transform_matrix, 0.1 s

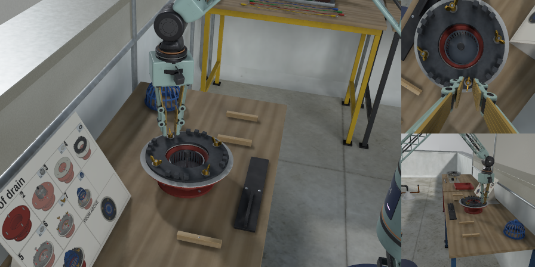R 852 80 134, -1 0 -100, 90 44 -1, 26. Base. Camera 517 1266 931, 16 -82 -55, -97 -23 5
matrix: -0.436 0.900 -0.013 0.852 0.900 0.436 0.004 0.080 0.009 -0.010 -1.000 0.134; gripper: 0.026
base: 0.000 0.000 0.000

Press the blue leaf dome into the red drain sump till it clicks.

matrix: -0.413 0.911 -0.013 0.852 0.911 0.413 0.004 0.076 0.009 -0.010 -1.000 0.153
